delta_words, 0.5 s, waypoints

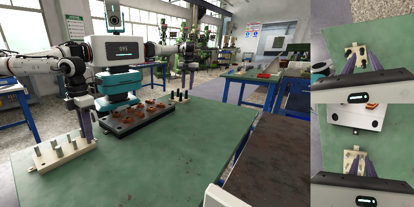R -266 311 476, 0 100 0, 73 0 -68, 22. L 216 264 986, 0 100 0, 73 0 -68, 48. Base. Camera 1184, -1 36 93, 100 2 0

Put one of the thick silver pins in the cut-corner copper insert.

R up 10 tipaway 0 close 22 L up 1 B500500500
